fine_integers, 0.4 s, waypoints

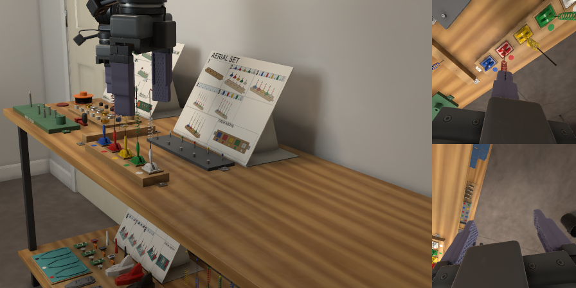R 523 -226 1100, 0 0 -100, 0 -100 0, 94. L 84 342 980, 0 0 -100, 15 -99 0, 0. Base. Camera 928 -904 1268, -38 88 -29, 92 40 2
52255,-22575,109965,-31414,-1,-3,9400,8447,34247,97980,-31300,-2411,-27,39,0,0,0

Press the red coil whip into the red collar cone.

52244,-22601,109967,-31416,-2,-1,9400,8399,34120,95763,-31308,-2436,-28,0,-1,-1,-1
